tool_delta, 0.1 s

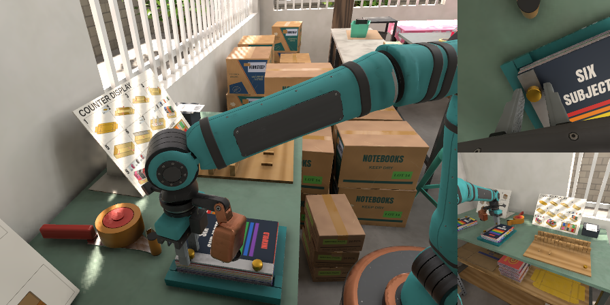R -106 481 425, 0 100 0, 39 0 92, 29. Base. Camera 1369, -3 51 86, 100 5 0

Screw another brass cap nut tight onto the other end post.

R500500498500500500500 B500500500
